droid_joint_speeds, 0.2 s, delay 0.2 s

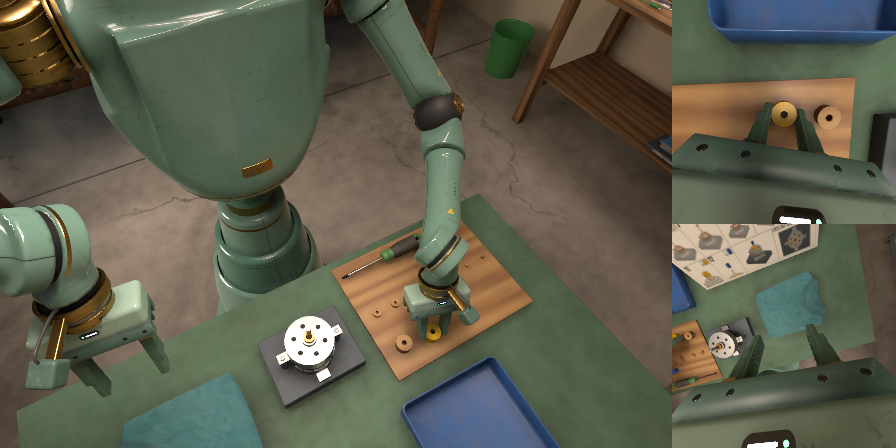R joints 90 63 -91 123 -139 97 38, 438 -275 295, 30 -3 -95, -9 -100 0, 59. L joints 36 26 -51 78 56 -80 -133, 512 186 30, 29 -7 -95, -26 -97 -1, 32. Torso joints 436. Base. Camera 683 -125 820, -50 27 -82, 48 88 0

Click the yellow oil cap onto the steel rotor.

[0.00, 0.00, 0.00, 0.00, 0.00, 0.00, 0.00, 0.46, 0.01, 0.02, 0.01, 0.06, 0.03, -0.06, 0.03, 1.00, 0.000, 0.000, 0.000, 0.00]
